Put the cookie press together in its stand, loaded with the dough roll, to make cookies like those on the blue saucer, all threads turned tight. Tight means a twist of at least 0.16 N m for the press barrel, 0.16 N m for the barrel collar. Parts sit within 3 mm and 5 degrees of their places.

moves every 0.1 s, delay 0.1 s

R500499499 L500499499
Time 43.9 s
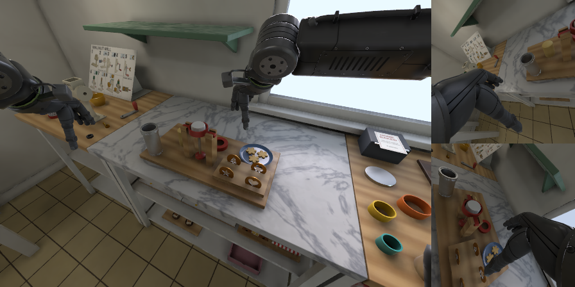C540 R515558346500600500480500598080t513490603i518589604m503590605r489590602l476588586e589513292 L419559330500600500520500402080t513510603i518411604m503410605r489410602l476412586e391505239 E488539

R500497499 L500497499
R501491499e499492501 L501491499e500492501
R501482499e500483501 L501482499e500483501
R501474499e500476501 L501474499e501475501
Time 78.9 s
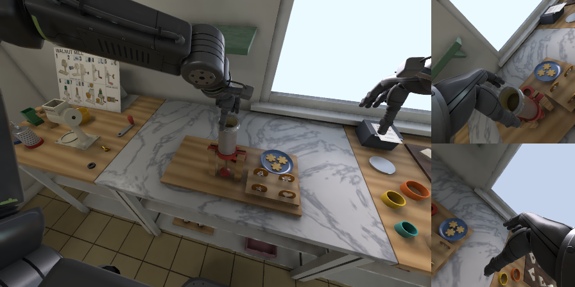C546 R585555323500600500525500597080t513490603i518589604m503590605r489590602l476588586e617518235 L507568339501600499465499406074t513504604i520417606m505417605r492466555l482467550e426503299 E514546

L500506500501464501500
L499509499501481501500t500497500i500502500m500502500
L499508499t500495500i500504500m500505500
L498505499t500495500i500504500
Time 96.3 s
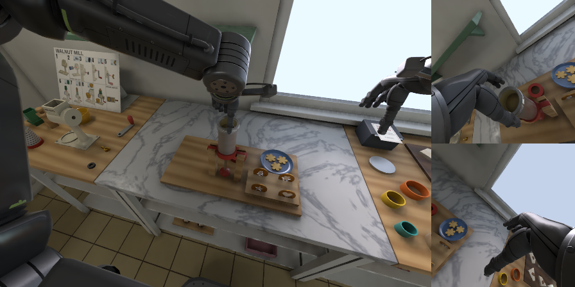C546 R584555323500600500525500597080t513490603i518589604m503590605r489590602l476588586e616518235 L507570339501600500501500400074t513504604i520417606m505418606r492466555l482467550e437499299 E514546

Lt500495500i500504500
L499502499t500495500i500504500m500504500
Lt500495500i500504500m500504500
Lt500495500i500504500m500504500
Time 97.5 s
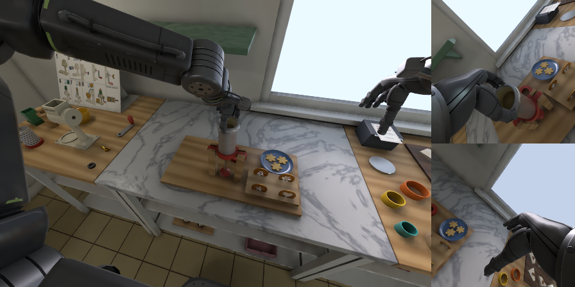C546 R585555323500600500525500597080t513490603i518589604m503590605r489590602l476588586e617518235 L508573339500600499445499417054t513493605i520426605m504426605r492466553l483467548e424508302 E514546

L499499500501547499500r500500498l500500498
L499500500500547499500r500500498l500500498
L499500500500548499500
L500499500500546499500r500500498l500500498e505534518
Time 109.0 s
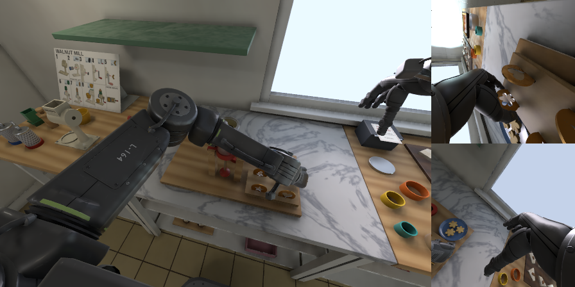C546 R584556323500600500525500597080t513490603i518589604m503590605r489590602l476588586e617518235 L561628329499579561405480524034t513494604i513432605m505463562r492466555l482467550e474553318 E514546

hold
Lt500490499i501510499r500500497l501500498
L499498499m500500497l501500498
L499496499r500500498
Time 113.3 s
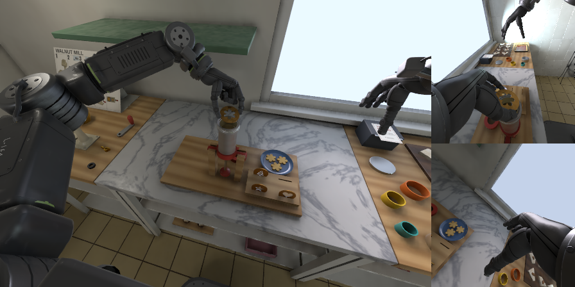C546 R584555323500600500525500597080t513490603i518589604m503590605r489590602l476588586e617518235 L508565340515583447404500472031t513491605i512433605m505462552r491464547l482465543e419544316 E514546

L498513498
L499511498t500492499i501507499
L499507499t500497500i500502500
Lt500501500i500499500
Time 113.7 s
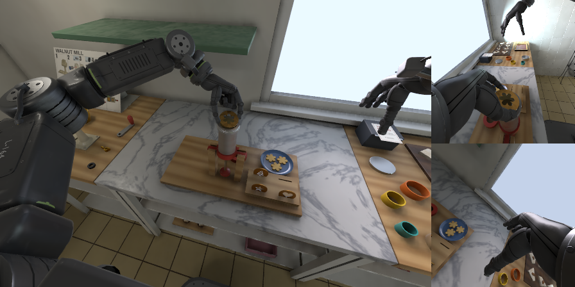C546 R584555323500600500525500597080t513490603i518589604m503590605r489590602l476588586e617518235 L507568339515583447404500472031t513491605i512433605m505462552r491464547l482465543e418547316 E514546

Lt500502500i500499500
Lt500502500i500499500
Lt500502500i500498500
Lt500505500i500494500m500500502r500501501l500500501
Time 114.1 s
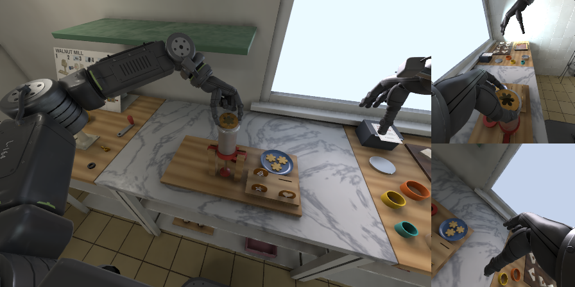C546 R584555323500600500525500597080t513490603i518589604m503590605r489590602l476588586e617518235 L507570339515583447404500472034t513494605i512431605m505462552r491464547l482465543e418547316 E514546

Lt500503500m500501505r500502503l501502502
Lr500501505l500502504
Lm500500505l500501503
Lm500500505r500500502
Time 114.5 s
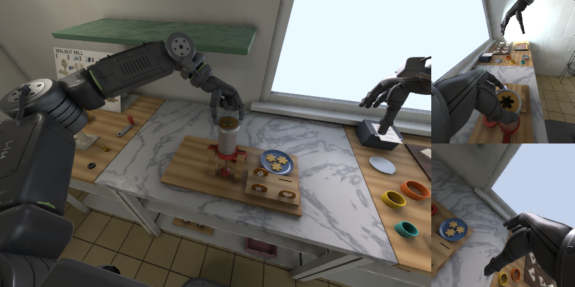C546 R584555323500600500525500597080t513490603i518589604m503590605r489590602l476588586e617518235 L507570339515583447404500472040t513497605i512425605m505463556r492466550l482467545e418547316 E514546

Lr500500502l501500501
Lm500500503l500500501
Lr500500502l500500501
Lr500500502l500500501
Ll501500501
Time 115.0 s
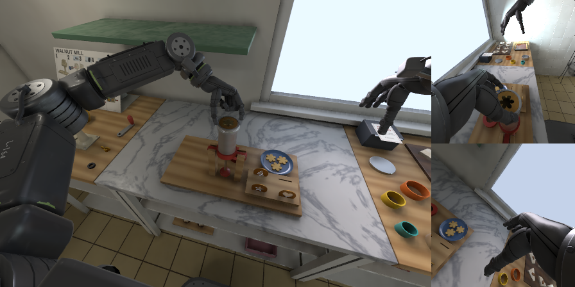C546 R584555323500600500525500597080t513490603i518589604m503590605r489590602l476588586e617518235 L507570339515583447404500472040t513497605i512425605m505463562r492466554l482467548e418547316 E514546

L500497499t500503500i501496500r500500502l501500501
L500486499t500509500i501491500r500500501l500500501
L501476500501501500500t500513499i501487499l500500502e506488501
L505479506507508499500i500491498l500500501e516489505
L511491514514517498500e530492510
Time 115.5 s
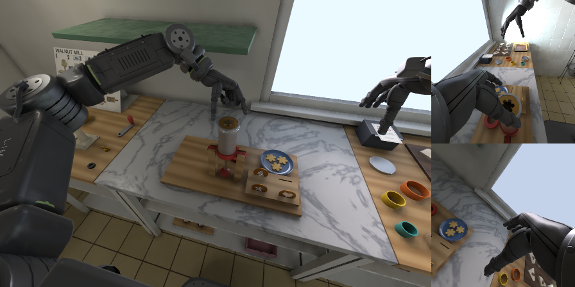C546 R584555323500600500525500597080t513490603i518589604m503590605r489590602l476588586e617518235 L507566340515583447404500473053t513505605i513415605m505463562r492466555l482467549e419545316 E514546

L516510520519524498500e538498512
L519524524521527498500i500499500e542498511
L519531525523529498500e542497508
L518533525523529498500e544500507
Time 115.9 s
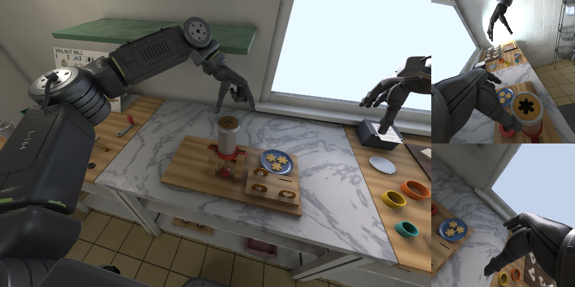C546 R584555323500600500525500597080t513490603i518589604m503590605r489590602l476588586e617518235 L512567347506592462400505499060t513510603i513411604m505463562r492466555l482467550e430543319 E514546

L517533523523528497500e541502505
L516534521521526497500e540505504
L512535517517520498500
L508535512513514499500
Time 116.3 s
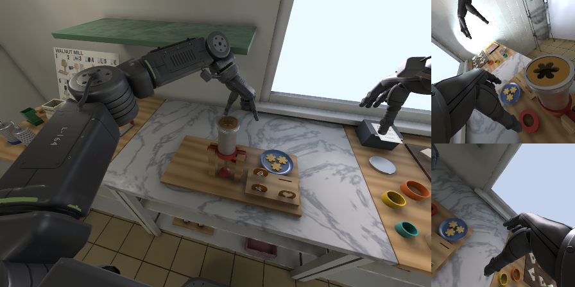C546 R584555323500600500525500597080t513490603i518589604m503590605r489590602l476588586e617518235 L519581358500599490408504538061t513510603i513411604m505463562r492466555l482467550e445543321 E514546

L504535507508509499500
L501535503505505499500
L500535501
L499535499
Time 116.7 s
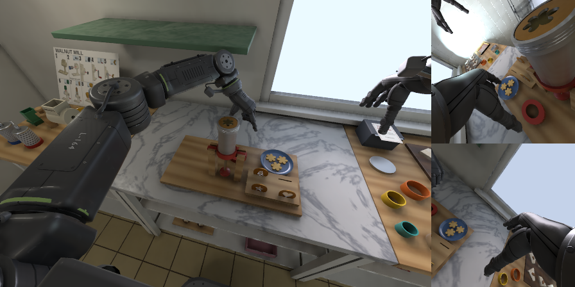C546 R584555323500600500525500597080t513490603i518589604m503590605r489590602l476588586e617518235 L521594361500600499412500548061t513510603i513411604m505463562r492466555l482467550e450549322 E514546

L499535499e505516501
L499535499
L499535499
L499535498
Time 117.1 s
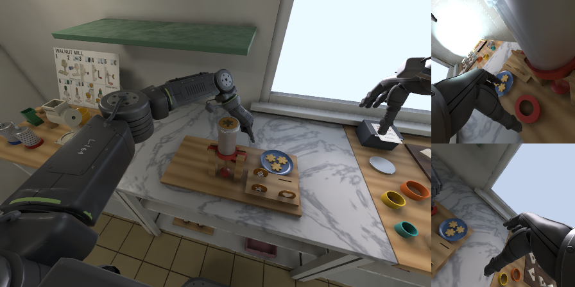C546 R584555323500600500525500597080t513490603i518589604m503590605r489590602l476588586e617518235 L521608361500600500412500548061t513510603i513411604m505463562r492466555l482467550e451556322 E514546

L499532498
L499528499
L499518499
hold
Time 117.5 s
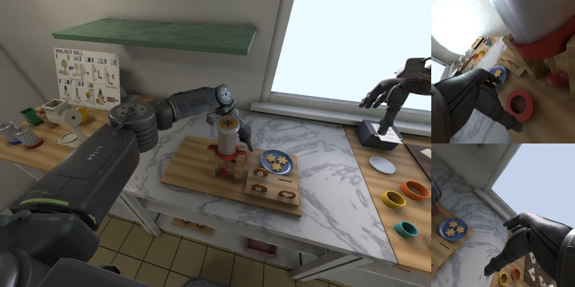C546 R584555323500600500525500597080t513490603i518589604m503590605r489590602l476588586e617518235 L521619361500600500412500548061t513510603i513411604m505463562r492466555l482467550e452562321 E514546

hold
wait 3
Lm500500501
Li502500500m500500510
Li505500500m499489528
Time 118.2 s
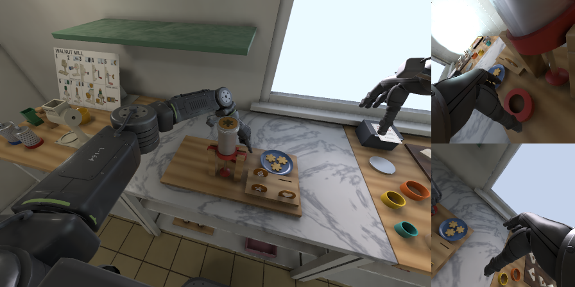C546 R584555323500600500525500597080t513490603i518589604m503590605r489590602l476588586e617518235 L521620361500600500412500548061t513510603i513411604m505463563r492466555l482467550e453564321 E514546

Li506500500m499463539
Li505500500m500451531
Lm501460514
Lm501478501
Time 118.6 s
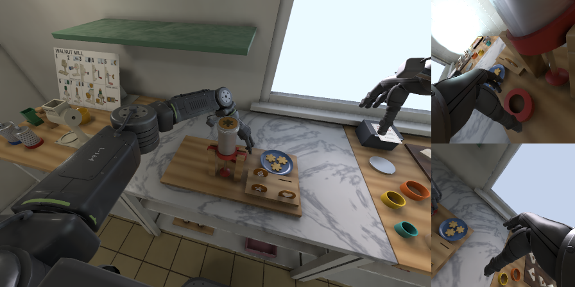C546 R584555323500600500525500597080t513490603i518589604m503590605r489590602l476588586e617518235 L521620361500600500412500548080t513510603i519411604m504424606r492466555l482467550e453564321 E514546

Lm501492499
hold
hold
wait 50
L498512499t500498501i500501501m500502500
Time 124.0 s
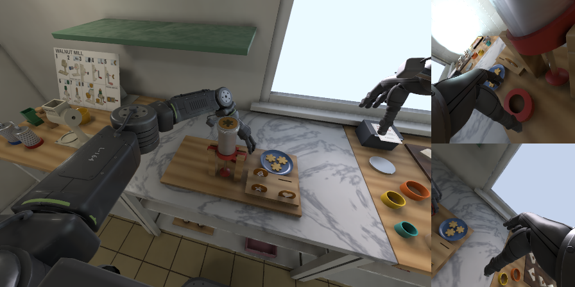C546 R584555323500600500525500597080t513490603i518589604m503590605r489590602l476588586e617518235 L521620361500600500412500548080t513510603i520411604m505411605r492466555l482467550e453564321 E514546

L498523499
L498529499500500501500
L498527499
L499517499
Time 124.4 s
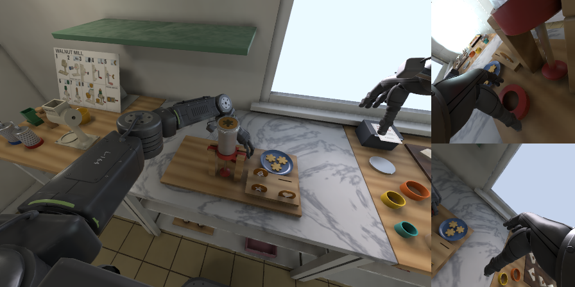C546 R584555323500600500525500597080t513490603i518589604m503590605r489590602l476588586e617518235 L521628361500600500412500548080t513509604i520412605m505412605r492466555l482467550e454567321 E514546

L499507498
hold
Lt500498500i500503500m500503500
L499500499t500496500i500505500m500505500
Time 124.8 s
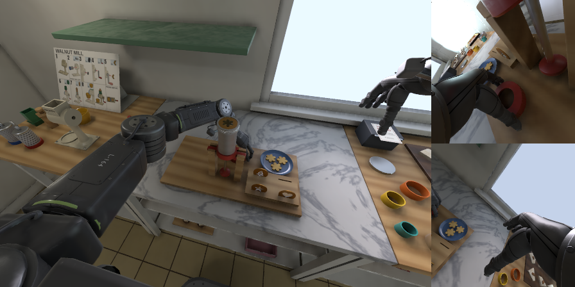C546 R584555323500600500525500597080t513490603i518589604m503590605r489590602l476588586e617518235 L521631361499600500412500548080t513508604i520412605m505412605r492466555l482467550e456570320 E514546

Li500505500m500505500
Lt500497501i500505500m500505500
Li500506500m500505500
Lt500503500i500506500m500505500
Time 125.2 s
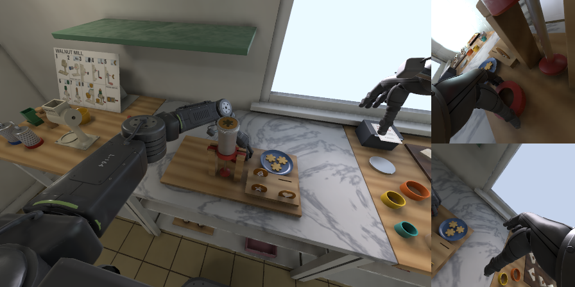C546 R584555323500600500525500597080t513490603i518589604m503590605r489590602l476588586e617518235 L521632361499600500412499548074t513505604i520419605m505418605r492466555l482467550e456570320 E514546

Li500500501m500505500
Li500498500m500505500
Lm500505500
Lt500492502i500505500m500503500r500500499
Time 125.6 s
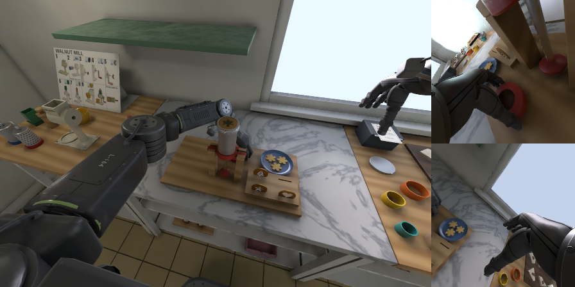C546 R584555323500600500525500597080t513490603i518589604m503590605r489590602l476588586e617518235 L521632361499600500412499548074t513508604i520420606m505423605r492466555l482467550e456570320 E514546

Lt500481504i500510501m500506500r500500497l500500498
Lt500474503i499513501m500509499l501500498
Lm500511498
Li499512500m500513498r500500498l501499498
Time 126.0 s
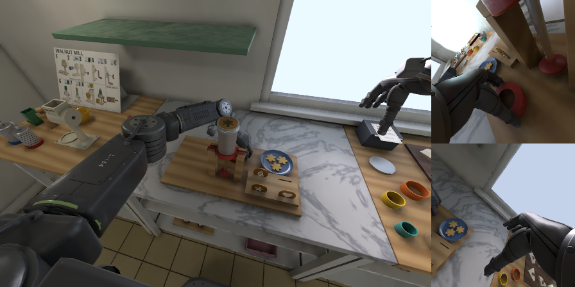C546 R584555323500600500525500597080t513490603i518589604m503590605r489590602l476588586e617518235 L521631361499600500412499548068t513504605i520423606m505423605r492466553l482467548e456570320 E514546

Li499513500m500514498r500500498
Lr500500498l500500498
L498500499
Li499511500r500500498l500500498
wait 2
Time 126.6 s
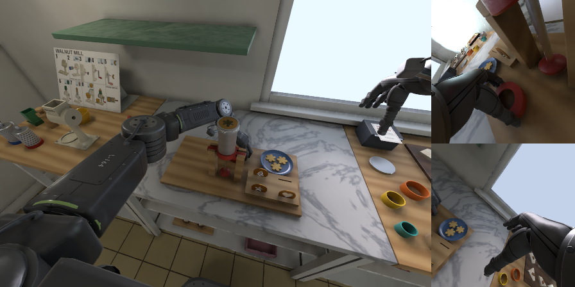C546 R584555323500600500525500597080t513490603i518589604m503590605r489590602l476588586e617518235 L521632361499600500412500548067t513504605i520424606m505424605r492466550l482467545e456570320 E514546

L499488499500496500500r500499498l500499498e494490503
L499474498500492500500
L499455499500487500500
L499443498500484499500
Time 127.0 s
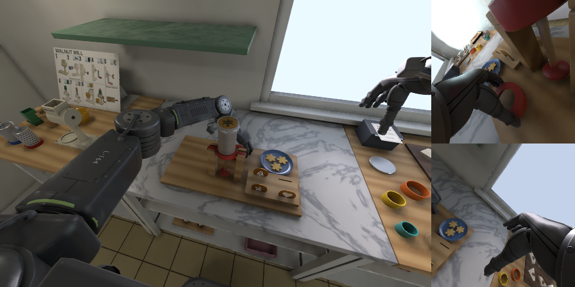C546 R584555323500600500525500597080t513490603i518589604m503590605r489590602l476588586e617518235 L521628361499600500410499545067t513504605i520424606m505424605r492465548l482466543e453567321 E514546

L499434499500481499500r499499499l500499500e473460503
L499431499500480499500
L499429498500479500500
L499429498500479500500
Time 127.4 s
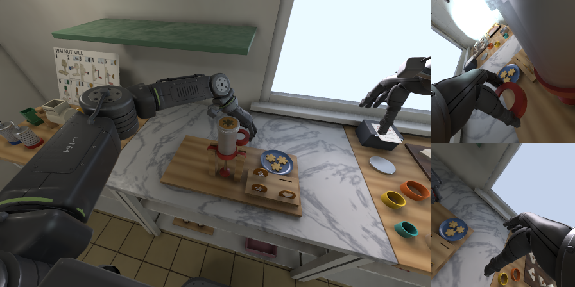C546 R584555323500600500525500597080t513490603i518589604m503590605r489590602l476588586e617518235 L521603361500600500402500520067t513504605i520424606m505424605r491464547l482465543e443553322 E514546

L500428499500479500500e490456493
L499429498499479500500e493456491
L498431496499478500500e494456488
L495434492500476499500e491456486
